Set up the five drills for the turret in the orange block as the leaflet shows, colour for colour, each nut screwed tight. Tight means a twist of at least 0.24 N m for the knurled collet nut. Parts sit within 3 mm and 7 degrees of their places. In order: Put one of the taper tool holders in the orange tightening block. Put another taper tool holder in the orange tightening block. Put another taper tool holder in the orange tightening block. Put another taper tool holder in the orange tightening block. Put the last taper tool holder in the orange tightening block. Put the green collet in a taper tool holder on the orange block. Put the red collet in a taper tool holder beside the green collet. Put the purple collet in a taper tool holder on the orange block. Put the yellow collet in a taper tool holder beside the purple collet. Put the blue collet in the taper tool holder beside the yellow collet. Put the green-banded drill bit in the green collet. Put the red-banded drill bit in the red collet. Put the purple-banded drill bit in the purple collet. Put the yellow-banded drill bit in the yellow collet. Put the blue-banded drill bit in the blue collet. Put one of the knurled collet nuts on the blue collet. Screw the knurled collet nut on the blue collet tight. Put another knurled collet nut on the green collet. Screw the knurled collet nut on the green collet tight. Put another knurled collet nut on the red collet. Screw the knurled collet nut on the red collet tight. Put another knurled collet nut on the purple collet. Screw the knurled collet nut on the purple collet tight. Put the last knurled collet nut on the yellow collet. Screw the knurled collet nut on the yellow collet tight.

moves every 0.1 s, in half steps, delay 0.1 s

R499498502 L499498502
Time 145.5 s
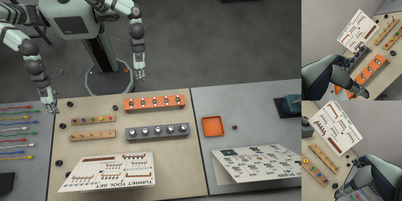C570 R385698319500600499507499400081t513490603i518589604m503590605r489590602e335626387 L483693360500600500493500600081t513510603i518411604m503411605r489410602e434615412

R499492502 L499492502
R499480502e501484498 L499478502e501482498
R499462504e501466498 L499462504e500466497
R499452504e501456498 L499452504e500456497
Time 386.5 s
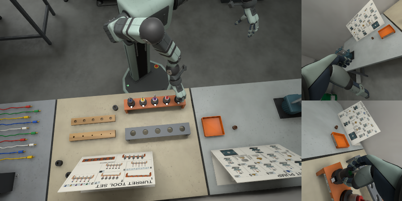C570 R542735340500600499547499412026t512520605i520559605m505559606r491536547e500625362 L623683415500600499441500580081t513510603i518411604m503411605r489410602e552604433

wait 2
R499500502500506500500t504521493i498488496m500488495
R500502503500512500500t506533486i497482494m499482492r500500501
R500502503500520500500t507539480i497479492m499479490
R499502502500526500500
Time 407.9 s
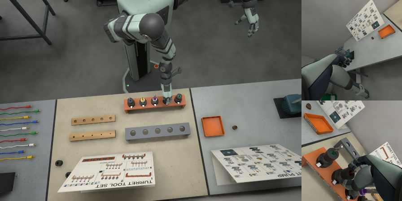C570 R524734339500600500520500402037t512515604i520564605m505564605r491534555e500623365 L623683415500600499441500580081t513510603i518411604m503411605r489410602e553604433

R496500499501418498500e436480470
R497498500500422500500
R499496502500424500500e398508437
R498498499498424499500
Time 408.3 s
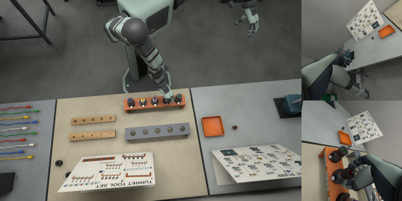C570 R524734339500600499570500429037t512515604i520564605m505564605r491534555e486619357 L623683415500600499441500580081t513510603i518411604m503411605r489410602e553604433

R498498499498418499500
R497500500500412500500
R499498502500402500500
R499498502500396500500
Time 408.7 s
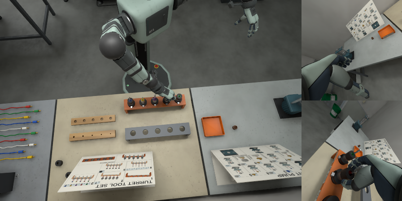C570 R523734339500600499598500481037t512515604i520564605m505564605r491534555e466624346 L622683415500600499441500580081t513510603i518411604m503411605r489410602e553604433

R500498500500392500500
R500500500500388500500
R499500502500390500500
R497500503502392501500
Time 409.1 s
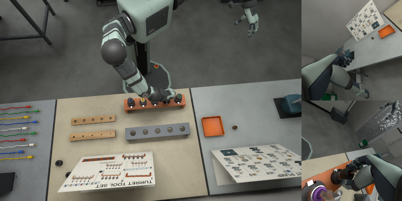C570 R523734338501600498583500555037t512515604i520564605m505564605r491534555e467628343 L622683415500600499441500580081t513510603i518411604m503411605r489410602e553604433

R497498503502390501500
R500498503502392501500
R500498503500408500500
R499500504500428500500
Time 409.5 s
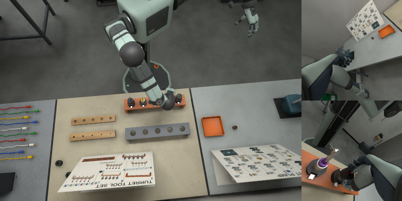C570 R523734338501600499521501598037t512515604i520564605m505564605r491534555e482634344 L623683415500600500441500580081t513510603i518411604m503411605r489410602e552604433

R497500503500458500500
hold
hold
hold
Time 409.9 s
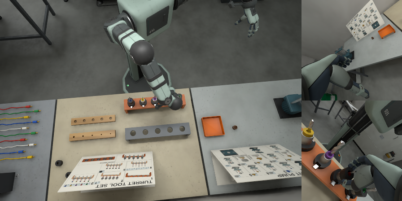C570 R524734338501600499495501600037t512515604i520564605m505564605r491534555e491636347 L623683415500600499441500580081t513510603i518411604m503411605r489410602e552604433

hold
R499498502500502500500t500503500i500497500m500497500
R499498502500504500500t500504500i500495500m500495500
R497498503500508500500i500495500
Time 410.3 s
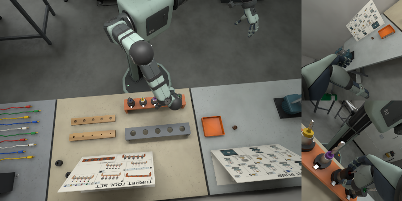C570 R524734338501600499496501600034t513516604i520563605m505563605r491534555e491636347 L623683415500600499441500580081t513510603i518411604m503411605r489410602e552604433

R497500503500512500500t500503500i500495500m500495500
R499500502500522500500t500498500i500495500m500495500
R499498502500540500500t500499500i500499500m499500500
R499498502500570500500t501507499i499498499m500498499
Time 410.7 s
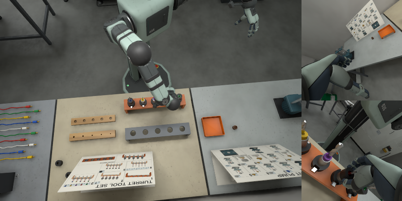C570 R523734339501600500508500600030t512516604i520558606m506559606r491534555e488635346 L623683415500600499441500580081t513510603i518411604m503411605r489410602e552604433

R497500500498596499500t501514498i499495499m500494498r500500498
R497500500498608499500t502517496i499491497m500492497
R499498502500610500500t502513498i499492498m500493498r500500498
R500498503500610500500t503514497i499491497r500500498e432480499
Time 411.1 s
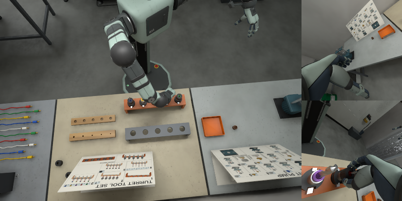C570 R523734338501600499570500572027t511519604i520558605m505559605r491534553e475631343 L622683415500600499441500580081t513510603i518411604m503411605r489410602e553604433

R500498503500612500500m500492497r500500498
R497498503500612500500r500500498
R497498503500610500500t503515496i498492498r500500498
R499498504500604500500
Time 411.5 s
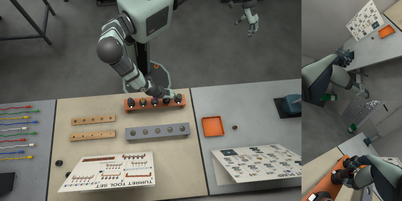C570 R523734338500600500600500500027t511519604i521558605m506559605r491534551e464627343 L622683415500600500441500580081t513510603i518411604m503411605r489410602e553604433

R499500504499596502500r500501498e552482522
R500500503499586502500e561490522
R500500503499580502500
R499500504500576500500t503514497i499491498r500501498e598494543
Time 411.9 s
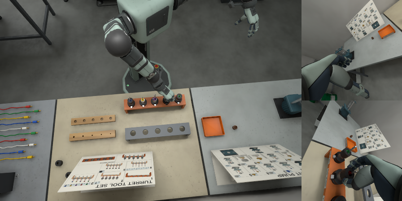C570 R524734338500600500579500438027t512519604i520558605m506559605r491535549e471623348 L623683415500600500441500580081t513510603i518411604m503411605r489410602e552604433

R499498504499576502500e592510535
R500498503499578502500e581522526
R500500503499582502500
R500500503499594502500
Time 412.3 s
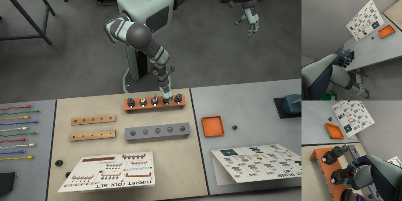C570 R524734339501600500535500406027t512519604i521558605m506559605r491536547e489623355 L623683415500600500441500580081t513510603i518411604m503411605r489410602e552604433

R500500503499606502500e572526539
R500500503499612502500
R500500503500612500500
R500500503500614500500
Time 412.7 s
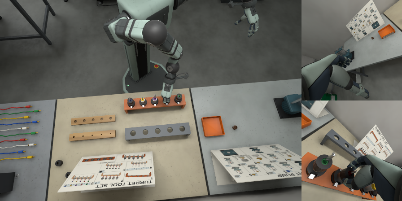C570 R524734338501600499462500407027t512519604i521558605m506559605r491536547e503628362 L623683415500600499441500580081t513510603i518411604m503411605r489410602e552604433

R499500502502614501500
R500500503502612501500t504515497m499492498e525546493
R500500503502612501500e522542496
R499500504500612500500e515538492
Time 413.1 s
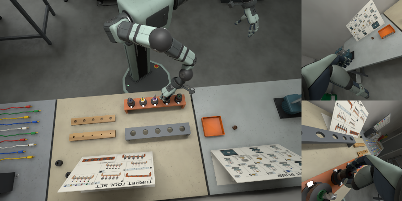C570 R524734338500600499407500463027t512519604i521558605m505559605r491536547e509636361 L623683415500600499441500580081t513510603i518411604m503411605r489410602e552604433

R499500502501610498500e505534483
R499500502501596498500
R499500502501574498500e488522474
R499500502503544500500
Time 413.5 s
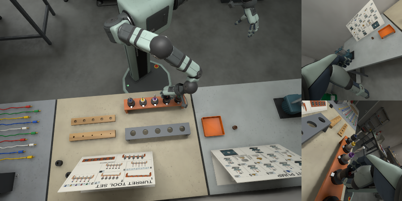C570 R523735338500600499406501534027t513519604i520558605m505558605r491536547e509643358 L623683415500600499441500580081t513510603i518411604m503411605r489410602e552604433

hold
R500498503500502500500
hold
hold
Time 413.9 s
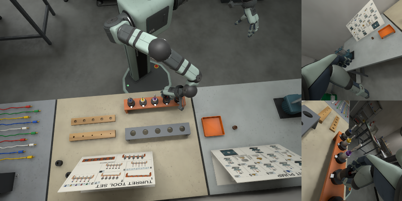C570 R523734338500600499411501545027t513519604i520558605m505558605r491536547e508644356 L623683415500600499441500580081t513510603i518411604m503411605r489410602e552604434

R499500502501504498500t501512497i499493498m500494498
R499500502501508498500t500505499i499497499m500498499
R499500502500504500500t500499500i500501500m500501500
R499498502500494500500
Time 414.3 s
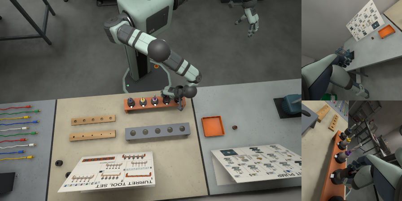C570 R523735338501600499412501548028t513519604i521559605m505559605r491536547e507644355 L623683415500600499441500580081t513510603i518411604m503411605r489410602e552604433

R497498503500488500500t501499500
R497500503500482500500t500499500i500501500m500501500
R497500503500466500500t500497500i500502500m500502500
R499498502500446500500t500496500i500503500m500504500
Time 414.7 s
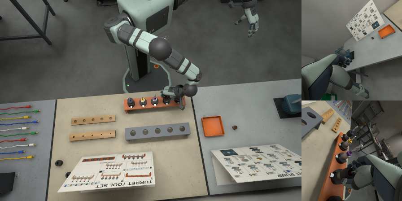C570 R524735338500600499408500539031t513517604i521561605m505561605r491536547e508644356 L623683415500600499441500580081t513510603i518411604m503411605r489410602e552604433

R499498502500420500500t500498500m500503500
R497498503500402500500r500499503
R497498503500392500500r500499504
R497498503500390500500i499501500r500499504e495460527
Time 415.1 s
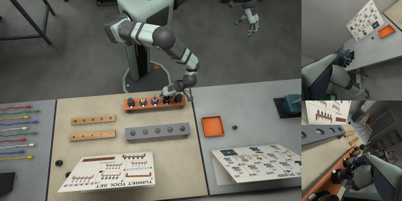C570 R524734338500600500402500479037t513514604i521564605m505564605r491535549e511638364 L623683415500600499441500580081t513510603i518411604m503411605r489410602e552604433

R499500502500392500500m501500500r500499504
R499500502498392499500r500499504e476468497
R499500502500390497500
R497498500501390498500r500500502
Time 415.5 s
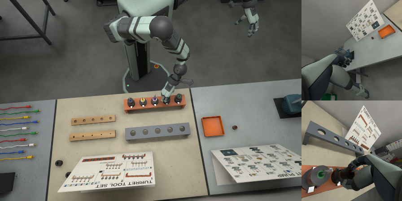C570 R524735339500600500446500416037t513514604i520564605m505564605r491534554e509629368 L623683415500600499441500580081t513510603i518411604m503411605r489410602e553604433

R497498500500392500500e459472483
R499498502498394499500
R497498500498402499500
R497498500500410500500e437478463
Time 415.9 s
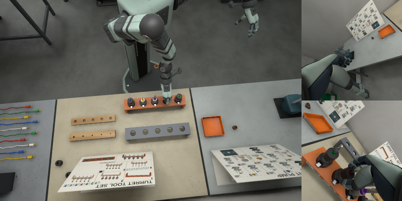C570 R524734339500600499520500402037t513514604i520564605m506564605r491534555e500623365 L623683415500600499441500580081t513510603i518411604m503411605r489410602e552604433

R497500500501418498500e439478473
R499498502501422498500
R499498502498424499500e399508436
R498498499498424499500
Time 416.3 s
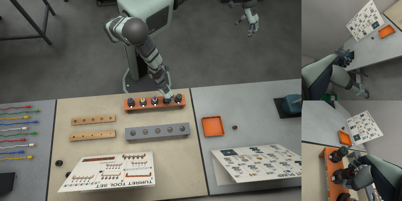C570 R524734339500600500570500429037t513514604i520564605m506564605r491534555e486620357 L623683415500600499441500580081t513510603i518411604m503411605r489410602e553604433

R497498497500418500500
R497498500500412500500
R499500502500402500500
R499500502500396500500
